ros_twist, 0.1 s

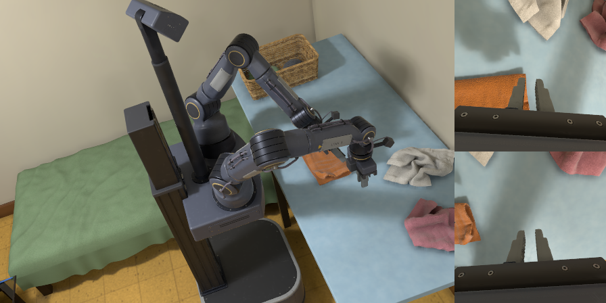R 460 -343 972, 0 0 -100, 0 -100 0, 16. L 475 -143 890, 46 -35 -82, -21 -94 28, 16. Base. Camera 19 -1312 2201, 4 73 -68, 94 -25 -22

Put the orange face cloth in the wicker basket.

right_twist: {linear: {x: 0.000, y: 0.000, z: 0.000}, angular: {x: 0.00, y: 0.00, z: 0.00}}
right_gripper: {position: 0.016}
left_twist: {linear: {x: 0.006, y: 0.135, z: -0.001}, angular: {x: 0.53, y: 0.17, z: 0.26}}
left_gripper: {position: 0.016}
cmd_vel: {linear: {x: 0.000, y: 0.000}, angular: {z: 0.00}}
